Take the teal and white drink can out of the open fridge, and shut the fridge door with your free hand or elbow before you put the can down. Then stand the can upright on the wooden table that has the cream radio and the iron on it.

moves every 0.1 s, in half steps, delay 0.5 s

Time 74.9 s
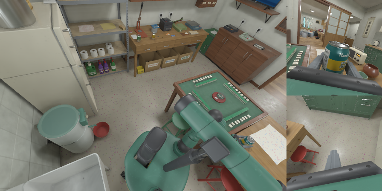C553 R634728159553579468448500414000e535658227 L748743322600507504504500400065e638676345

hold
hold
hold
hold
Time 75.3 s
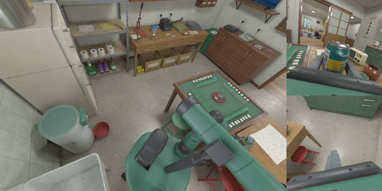C553 R636728157553579469449500414000e537658224 L749743322600507504504500400065e639676343

L515508496500496500500
L537524489500494500500
L557540483500490500500
L568552481500486500500
L567560480500486500500
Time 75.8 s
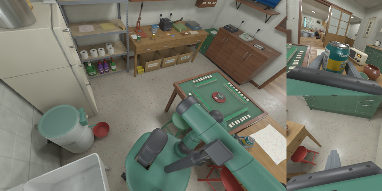C553 R636728158553579469449500414000e537658224 L749743322600507504504500400065e639676344

L557564483500490500500
L537564489500494500500
L517564492500496500500
L503562495
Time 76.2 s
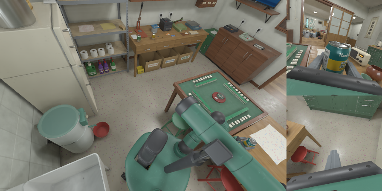C553 R636728158553579469449500414000e537658224 L756749321599507509509500400065e649683344

L498558499
L496554499
L496550499
L497536498
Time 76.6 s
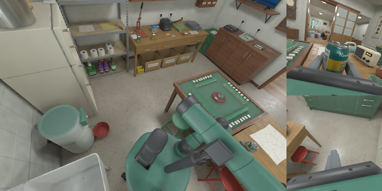C553 R636728158553579469449500414000e537658224 L769763317598506517517500401065e664700341

L496524499
L497514501
L497508501
hold
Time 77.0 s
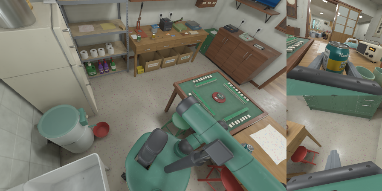C553 R636728158553579469449500414000e537658224 L770777317598506518518500402065e670711341

hold
hold
L497502498499500502531
hold
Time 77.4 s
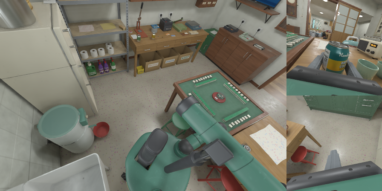C553 R636728158553579469449500414000e537658224 L770785317598506518518500402065e672717340

hold
hold
L493494500
L478492497499500504500
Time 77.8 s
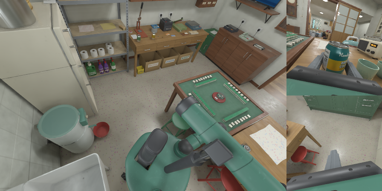C553 R636728157553579469449500414000e537658224 L770785317598506518518500402065e672718340

L458490493499500509500
L437484489498500513500
L422480483496500519500e473434504
L416466484494500523500e460414499
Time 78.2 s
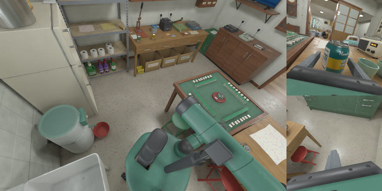C553 R636728158553579469449500414000e537658224 L770785317598507518518500402096e672718340

L421452485495500525500e446402497
L434452486497500522500e444410493
L451460491498500518500
L473476496498498511500
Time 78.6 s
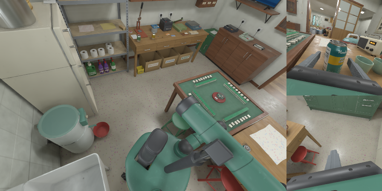C553 R636728158553579469449500414000e537658224 L762784315598514517517500402096e669712342

hold
hold
hold
hold
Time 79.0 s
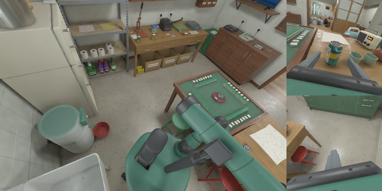C553 R636728157553579469449500414000e537658224 L747777313594529516517500401096e659692342

hold
L498496499
hold
hold
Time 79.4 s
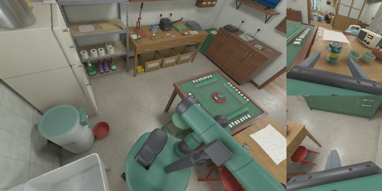C553 R636728157553579469449500414000e537658224 L743774312592535517518500402096e655687341

hold
hold
hold
hold
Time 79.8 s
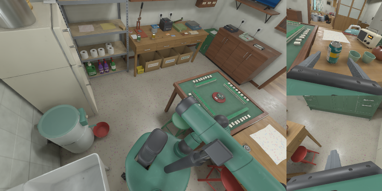C553 R636728157553579469449500414000e537658224 L743774312592535517518500402096e655687341

hold
hold
hold
hold
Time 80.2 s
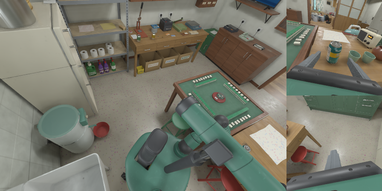C553 R636728158553579469449500414000e537658224 L743774312592535517518500402096e655687341

done
